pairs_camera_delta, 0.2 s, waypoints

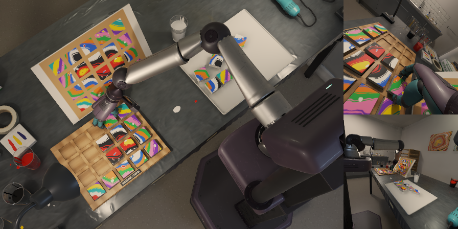R -246 21 1497, 0 33 94, -78 59 -20, 45, tips 15 16 125, 24 76 126, 7 76 125, -10 42 56, -22 42 51. Base. Camera 1448, 0 -34 -94

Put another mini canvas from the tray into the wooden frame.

position x=+0 y=+0 z=+0 grip=+8 thumb thumb_x=-1 thumb_y=-3 thumb_z=-1 index index_x=+0 index_y=+6 index_z=+0 middle middle_x=+0 middle_y=+5 middle_z=+0 ring ring_x=+0 ring_y=+0 ring_z=+0 little little_x=+0 little_y=+0 little_z=+0
